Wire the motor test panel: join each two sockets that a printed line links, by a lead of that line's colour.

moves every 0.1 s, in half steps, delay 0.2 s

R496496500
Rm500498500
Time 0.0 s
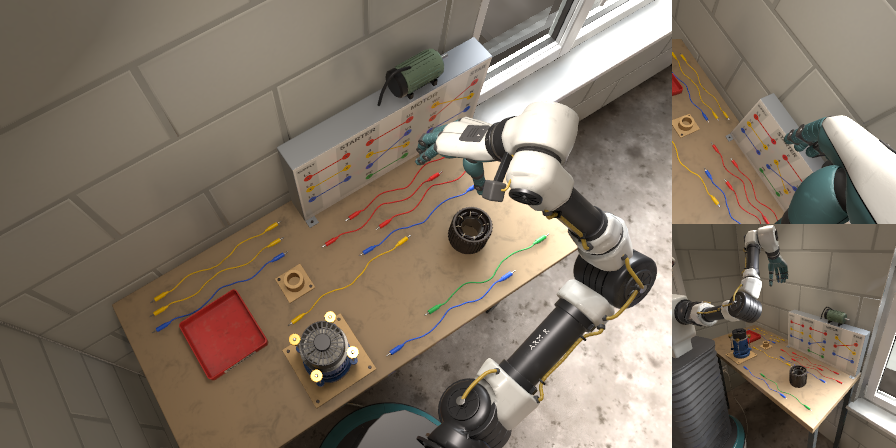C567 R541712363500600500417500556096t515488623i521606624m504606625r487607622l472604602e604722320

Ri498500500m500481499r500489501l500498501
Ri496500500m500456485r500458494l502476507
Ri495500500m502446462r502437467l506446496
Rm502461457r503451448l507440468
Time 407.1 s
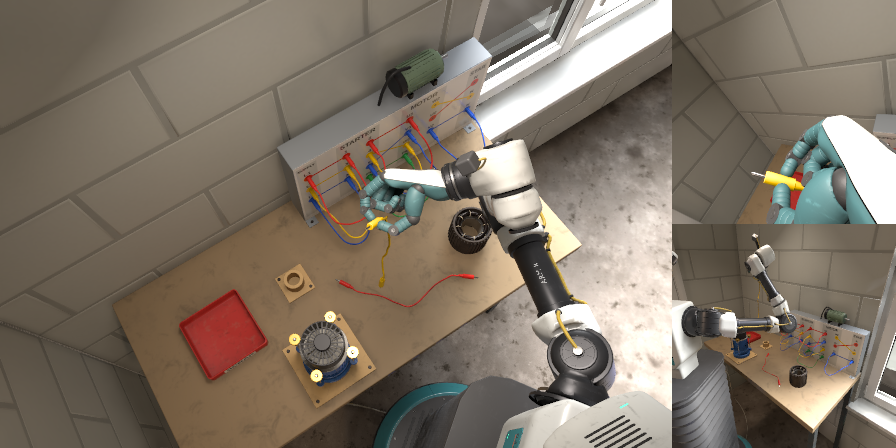C567 R508704337440549437431507572001t518535606i519556608m507545563r490543556l478542551e575755366

B476466493
B476467493
B477469494
B480472495
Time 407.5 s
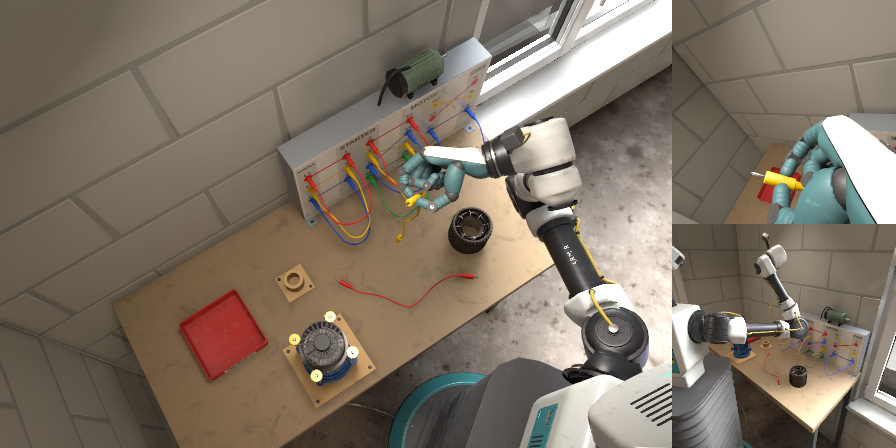C567 R524704347439550438432507573001t518535606i519556608m507545563r490543556l478542551e590755374

B482475495
B485479496
B489484497
B493489498
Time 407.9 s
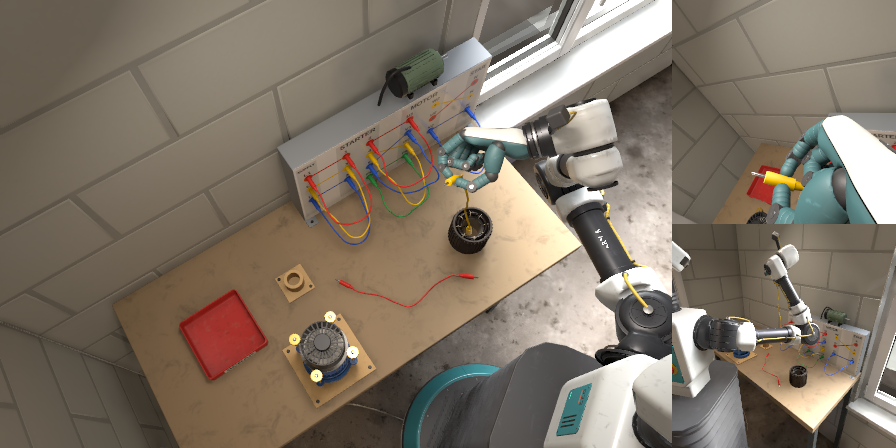C567 R539704355438549439433507574001t518535606i519556608m507545563r490543556l478542551e605755381

hold
B498497499
B496494499
B492487498
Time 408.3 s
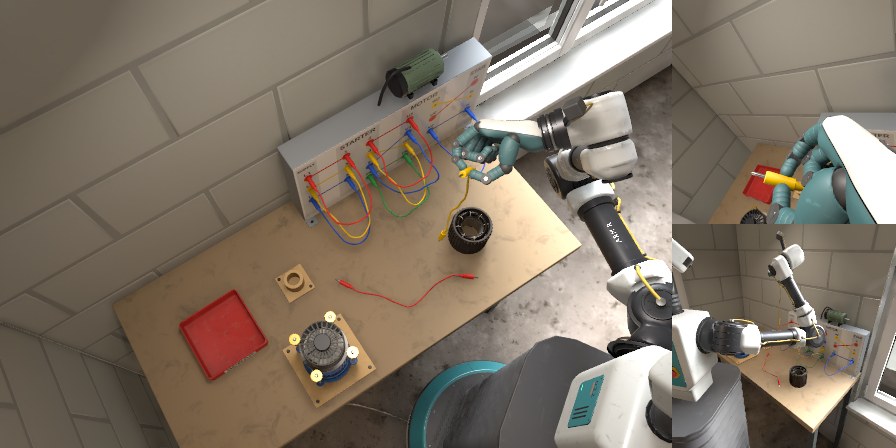C567 R544704357438549439434507574001t518535606i519556608m507545563r490543556l478542551e610755384

B488481496
B485476495
B483472494
B481469494
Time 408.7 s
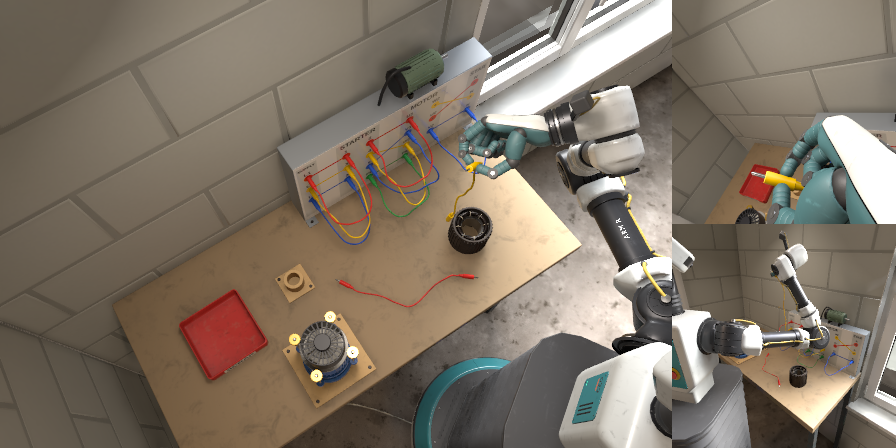C567 R549704361437550440434507575001t518535606i519556608m507545563r490543556l478542551e619755387

B479466494
B478465494
B478465493
B479466493
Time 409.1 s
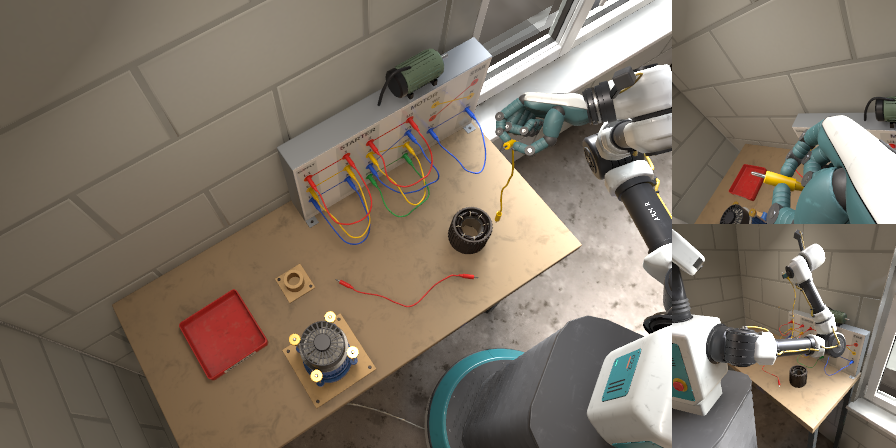C567 R565704371436550441435507576001t518535606i519556608m507545563r490543556l478542551e633755395

B480468493
B481471494
B484474495
B487478496
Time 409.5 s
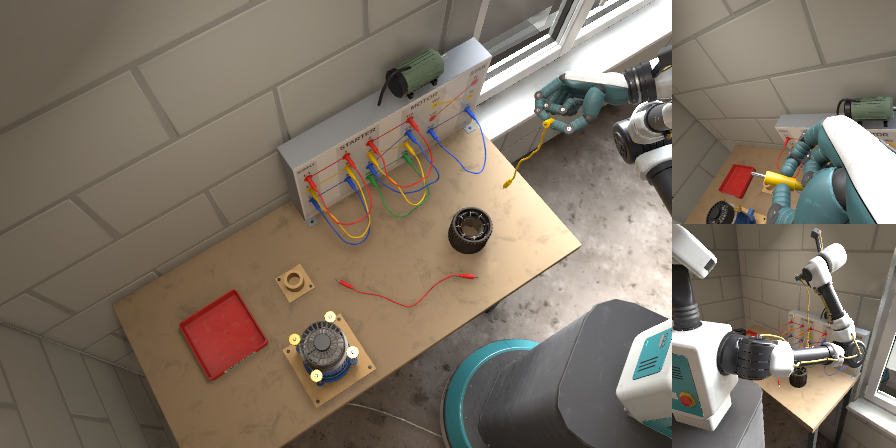C567 R582704381435549442437507577001t518535606i519556608m507545563r490543556l478542551e650755403

B490484497
B493490498
hold
hold
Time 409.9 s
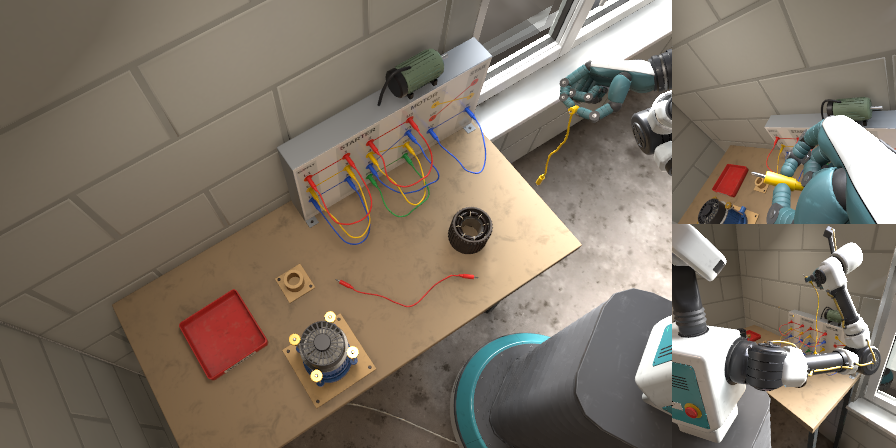C567 R593704386434549443438507578001t518535606i519556608m507545563r490543556l478542551e660755408

hold
hold
Rt501505498
hold
